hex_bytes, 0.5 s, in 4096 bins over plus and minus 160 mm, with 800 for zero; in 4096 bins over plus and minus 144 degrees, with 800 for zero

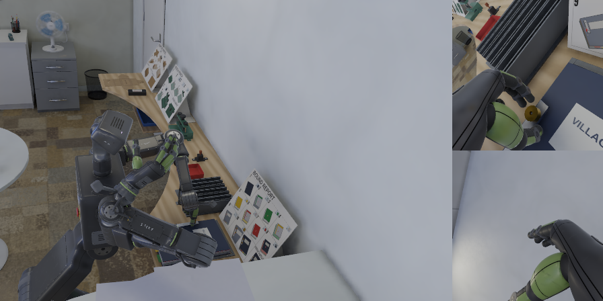R -143 606 1069, 4 -56 83, 90 -34 -27, 96, tips 15 -12 123, 21 106 124, 4 106 125, -13 107 122, -28 104 102. L -18 1269 1541, 1 100 0, -5 0 -100, 36, tips 16 -21 124, 23 -72 125, 6 -73 125, -10 -40 64, -22 -40 58. Base. Camera 2117, 5 50 87, 99 -10 0

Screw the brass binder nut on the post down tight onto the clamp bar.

8007FC8018008008000008008008008008008008008008008008008008008008008208127F67FB7FB48D9FB8008008008008008008008008008017FF80C80580E813800800800
